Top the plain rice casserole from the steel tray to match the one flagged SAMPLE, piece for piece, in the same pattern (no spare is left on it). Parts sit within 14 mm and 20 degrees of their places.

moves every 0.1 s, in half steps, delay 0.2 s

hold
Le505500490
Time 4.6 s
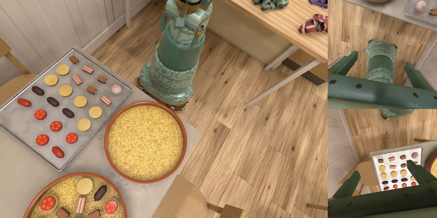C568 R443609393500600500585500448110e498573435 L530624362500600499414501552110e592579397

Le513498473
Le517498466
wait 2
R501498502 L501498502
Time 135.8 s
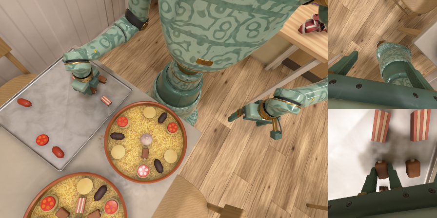C568 R448688337500600501537500593025e493636393 L605660300500600500401500512110e672604328

R578454452500474500500e480500495
R585460448499474498500e477502486
R586464446499474498500e476502476
R586468446499474498500e475502464
R588470443499476498500e466502456
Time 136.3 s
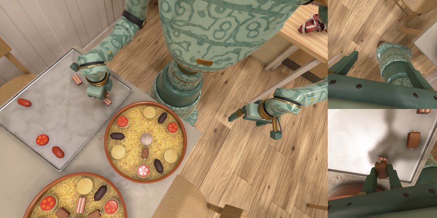C568 R467675326499600500514500599025e488636391 L605660300500600500401500512110e672605328

R589472443499476498500e465500444
R588476443499474498500e475500435
R588478445499474498500
R590478444499474498500
R591480442499474498500
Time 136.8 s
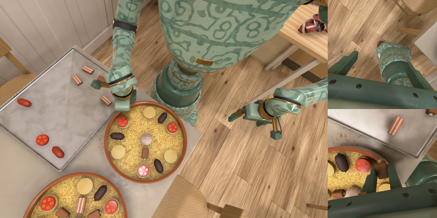C568 R487669312499600500493500600025e482636380 L605660300500600500401500512110e672605328

R591484442499474498500
R591488442500474500500
R584494446500474500500
R574504453498474499500
R553510468498480499500e547496474
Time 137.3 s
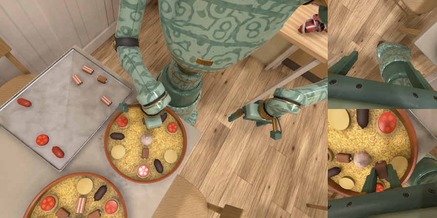C568 R511665297499600501470499595025e486635359 L605660300500600500401500512110e672605328

R525506484
hold
hold
hold
R502526499500498500500
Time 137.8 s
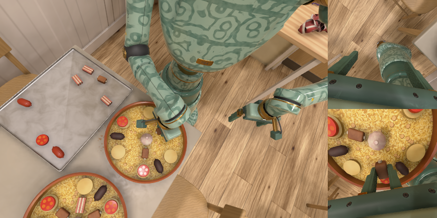C568 R521666290500600500457500590025e494634353 L605660300500600500401500512110e672605328

R502552499
R502556499
R500546500
R500534500
R501526502
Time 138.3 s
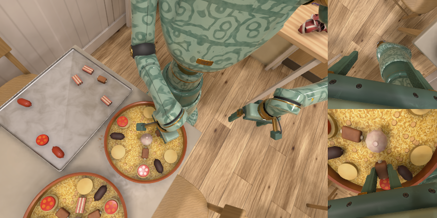C568 R522674290500600501456500590025e501635357 L606660300500600500401500512110e672605328

R501514502499500498500
hold
hold
hold
R500498500500500500514
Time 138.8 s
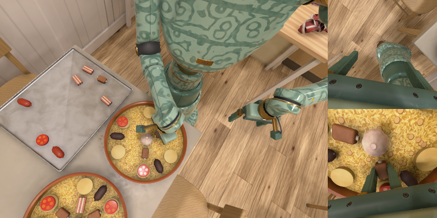C568 R522680290501600500457500590025e505635359 L605660300500600500401500512110e672605328

hold
hold
hold
R500482500
R498450501e468498482
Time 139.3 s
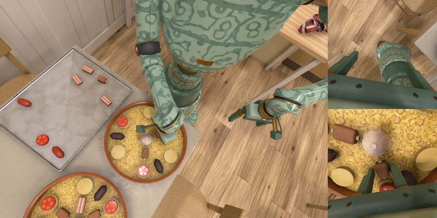C568 R522680290501600500457500590039e505635359 L605660300500600500401500512110e672605328

R485432513500506500500e445498483
R463438536500516500500e428500502
R443458554500522500500
R430482566502526499500
R425498572502526499500
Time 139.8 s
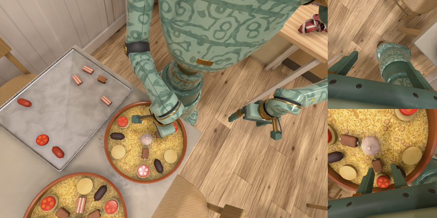C568 R515666296500600499465501594039e491636360 L605660300500600500401500512110e672605328

R423506572502526501500
R423510572502526501500
R423514572502526501500
R423516572502526501500e504494591
R424518574502526501500e513490588
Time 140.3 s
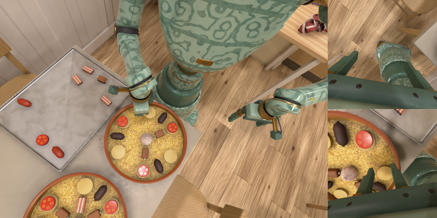C568 R496667315500600499488501599039e484636382 L605660300500600500401500512110e672605328

R423520572501526502500e526488582
R423524572501526502500
R425526572502526501500
R426528574502526501500
R425530572501526502500
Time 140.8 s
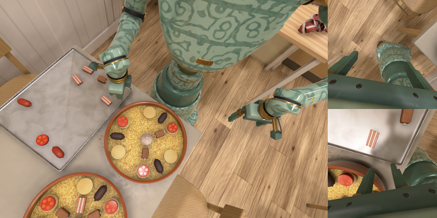C568 R476673333501600500511500599039e492633402 L605660300500600500401500512110e672605328

R425532572501526502500
R434536565501526502500e528492519
R444540556501526502500e530498504
R461532538501522502500e531502491
R484516517e520502490
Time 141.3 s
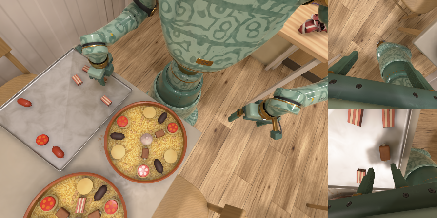C568 R460680349500600500532500595039e500631408 L605660300500600500401500512110e672605328

R495504506e509500495
R499500502
hold
R500508500
R498522501e501502496
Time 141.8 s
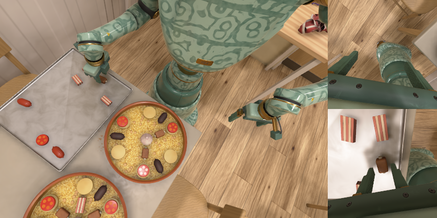C568 R456683352500600500539500592039e504631407 L605660300500600500401500512110e672605328

R499530502e499502498
R499528502e503502495
R500518500e505500494
R500506500500500500500e503500495
hold
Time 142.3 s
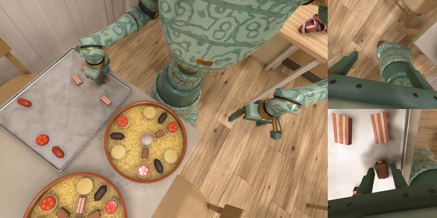C568 R456689352500600500539500592039e505632406 L605660300500600500401500512110e672605328

hold
hold
R500500500500500500483
hold
hold
hold
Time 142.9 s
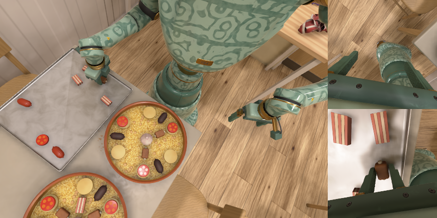C568 R456690353500600500538500592025e505632405 L605660300500600500401500512110e672605328

R507486490500502500500
R522462469500504500500
R536446446500506500500
R550444427500508500500
R557450417499508498500e467514460
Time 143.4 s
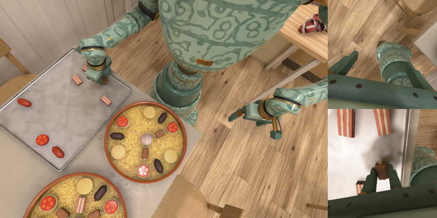C568 R460683346499600500541500591025e504633404 L605660300500600500401500512110e672605328

R560456412499508498500
R559460410499508498500
R559462410500508500500
R561466409500508500500
R563468409499508498500e466506414
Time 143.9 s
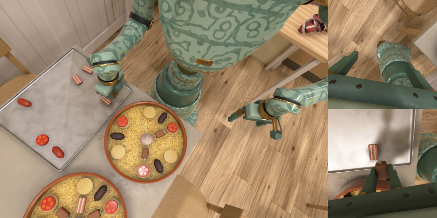C568 R475672323499600500548500588025e496636389 L605660300500600500401500512110e672605328

R562470407499508498500
R562474407499508498500
R560484414499508498500
R553498424498506499500
R539504447498504499500
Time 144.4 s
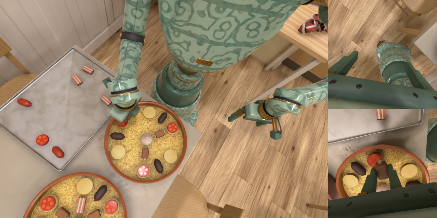C568 R490666301500600501554500584025e490637370 L605660300500600500401500512110e672605328

R520502475
hold
hold
hold
R500528500e525500507
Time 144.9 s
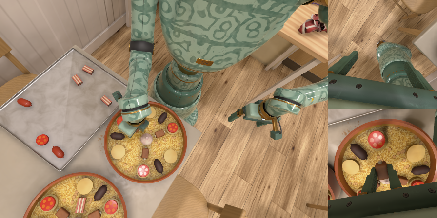C568 R496666292500600500556500583025e499636359 L605660300500600500401500512110e672605328

R498554501500502500500e535502513
R498558501e521502515
R498546501e503502512
R500534500e505500509
R501526502e508500506
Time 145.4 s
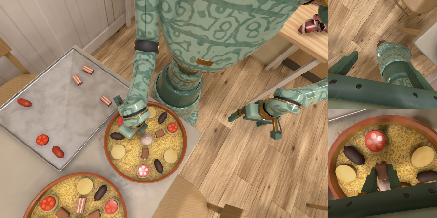C568 R496677292500600500557500582025e503636362 L605660300500600500401500512110e672604328

R501514502
hold
hold
hold
R500500500500500500513
hold
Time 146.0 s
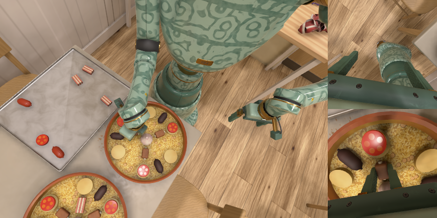C568 R496680292500600500557500582025e505636363 L605660300500600500401500512110e672604328

hold
hold
R500482500
R500456500
R486442515
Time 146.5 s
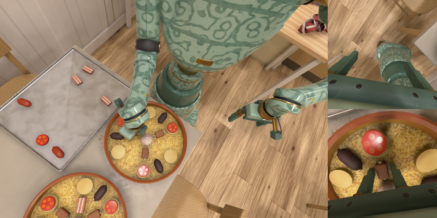C568 R496679292500600500557500582038e504636362 L605660300500600500401500512110e672604328

R460448541500504500500
R439468564502504499500e427506549
R428490575502504499500e440504566
R424508581502506499500
R424520581
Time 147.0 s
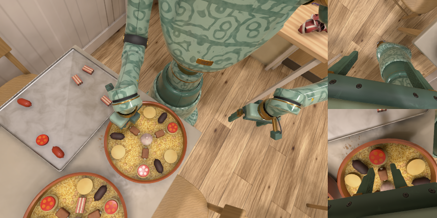C568 R485669303500600500559500581038e490637371 L605660300500600500401500512110e672605328

R427530578502504501500
R428540575501506502500
R438550566501506502500e532496547
R454558551500506500500
R472550531
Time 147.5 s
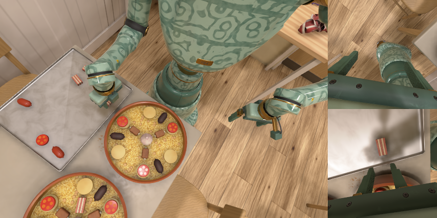C568 R467677323500600500563500578038e495637388 L605660300500600500401500512110e672605328

R488526516501502502500
R497506505
hold
hold
R500514500
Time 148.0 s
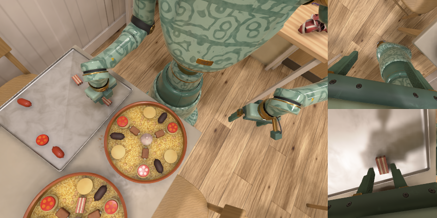C568 R463684327500600500564500577038e499637389 L605660300500600500401500512110e672605328

R501528498
R502530499
R500522500500498500500
hold
hold
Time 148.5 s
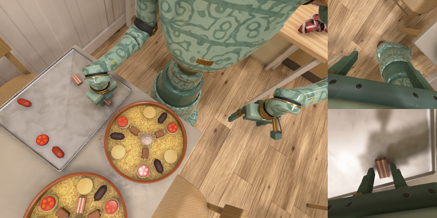C568 R463690327500600500564500577038e502637387 L605660300500600500401500512110e672605328

R501500502
hold
R500500500500500500483
hold
hold
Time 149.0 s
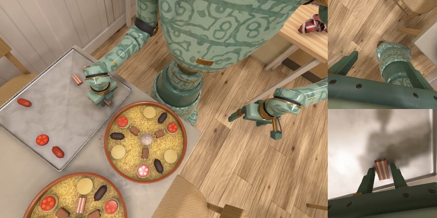C568 R463690327500600500563500577024e502637387 L605660300500600500401500512110e672605328

hold
R500494500
R507466496
R515436487500498500500e463500509
R529420473e446500499
R545418460501498498500e437500483
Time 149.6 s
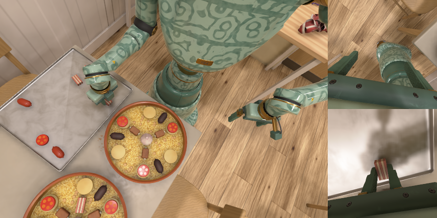C568 R465683325499600500563501578024e499637388 L605660300500600500401500512110e672605328

R558424448501498498500e434498465
R564434442499496498500e429496450
R569442438e421490436
R573448435499498498500e412480420
R574454432499498498500e420472405
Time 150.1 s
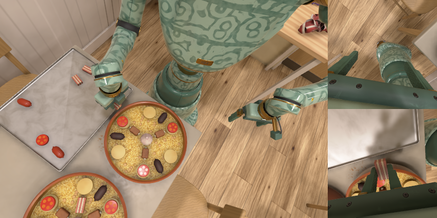C568 R480665312499600500561501579024e481636379 L605660300500600500401500512110e672605328

R576460432499498498500e446468395
R578468431501498498500e482472395
R581474428499496498500e514478400
R583484428
R583494428498498499500
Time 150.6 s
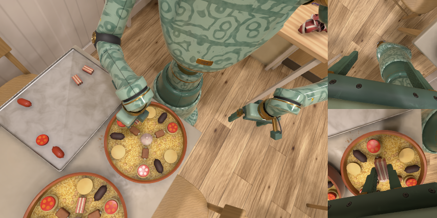C568 R500656294499600501559500580024e470628353 L605660300500600500401500512110e672605328

R579512429498498499500
R575530434498496499500
R555550453e600508492
R533558471498498501500
R516542489
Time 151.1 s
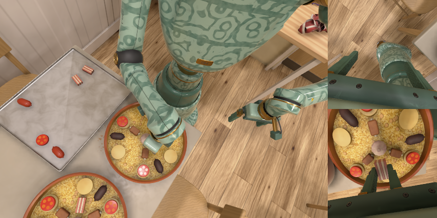C568 R517660278500600501557499582024e489628340 L605660300500600500401500512110e672605328

hold
hold
hold
R502526499
R502550501
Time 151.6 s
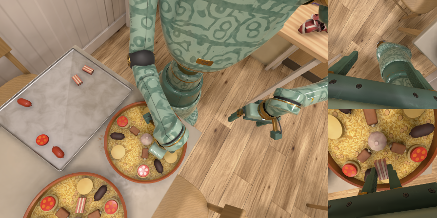C568 R520667275500600500557500582024e499629342 L605660300500600500401500512110e672604328

R502552501
R500542500498498501500
R500534500
R501524502
R501512502
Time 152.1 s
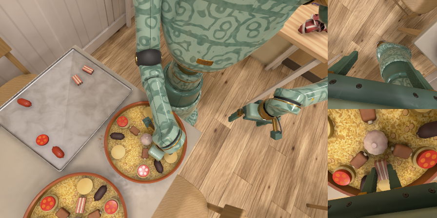C568 R520678275500600500557500582024e505630345 L605660300500600500401500512110e672604328

hold
hold
hold
R500500500499500498514
hold
R500500500500500500500
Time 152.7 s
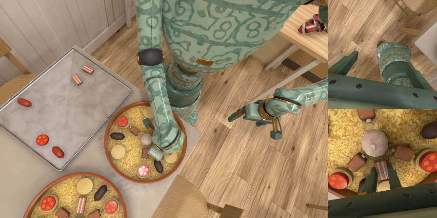C568 R521680275500600500557500582025e507631346 L605660300500600500401500512110e672604328

hold
R500480500e486500496
R501448502e471498488
R484428511500502500500
R461430530500504500500
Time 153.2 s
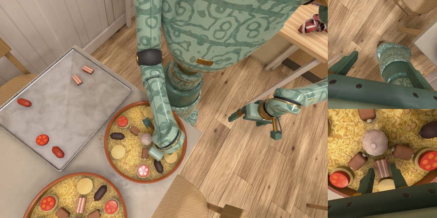C568 R521678275500600500556500583038e506631346 L606660300500600500401500512110e672605328

R437446550502506499500
R423468564502506499500
R416486568502506499500e412508557
R414498571502506499500e422506567
R413502571502506499500e436504573
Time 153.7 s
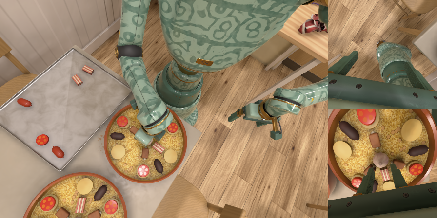C568 R505664288500600499560501580038e484633353 L605660300500600500401500512110e672605328

R413506571502506499500e450502579
R413510571502506499500e462500582
R413512571502508501500e472498583
R412514570502508501500e483496584
R412516570501506502500e493494581
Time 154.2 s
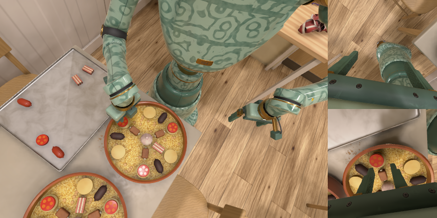C568 R483665306501600499565500576038e473633374 L605660300500600500401500512110e672605328

R413518571500506500500e500492579
R414520571500506500500
R414522571501506502500
R414524569501506502500e531500547
R414524569501508502500e548508528
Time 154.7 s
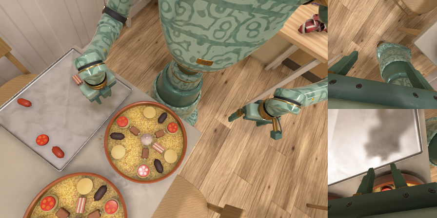C568 R463669323501600499568500573038e473632391 L605660300500600500401500512110e672604328

R416526568502508501500e555512509
R416530570502506501500e552512493
R416534570501506502500e546514478
R425540564501506502500e538514466
R438544552502506501500e530514454
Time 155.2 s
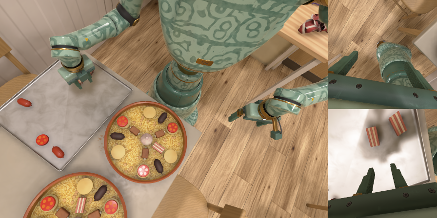C568 R438677342501600499573500568038e486634395 L605660300500600500401500512110e672605328

R460538535502506501500e521510458
R482520518e512504478
R495504506501500502500
hold
hold
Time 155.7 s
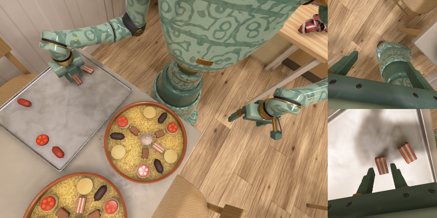C568 R429684350501600500575500566038e490636388 L605660300500600500401500512110e672604328

R500514500
R499528498501498502500
R501530498
R502522499501498502500
hold
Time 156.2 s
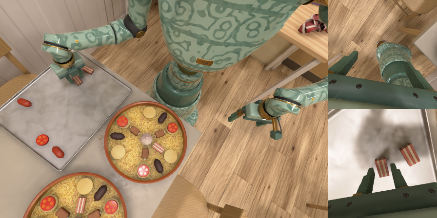C568 R429688350500600500575500567038e492637385 L605660300500600500401500512110e672604328

hold
R500500500
hold
R500500500500500500483
hold
hold
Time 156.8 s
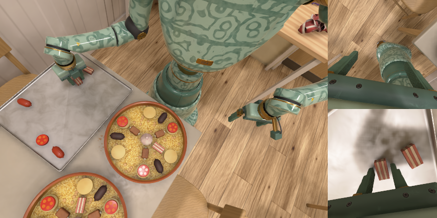C568 R429690350499600500574500567037e493637384 L605660300500600500401500512110e672604328

hold
R500498500500498500500
R506484498500484500500
R514470492500468500500e494498521
R527464484500462500500e501498516
R535464477500462500500e501498518
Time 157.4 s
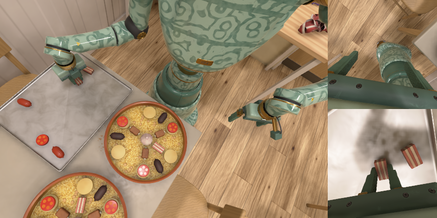C568 R430689349499600500571500570024e493637386 L605660300500600500401500512110e672604328

R542468473500460500500
R546472472499460498500
R550476471499462498500
R551478468499462498500
R551478468499460498500
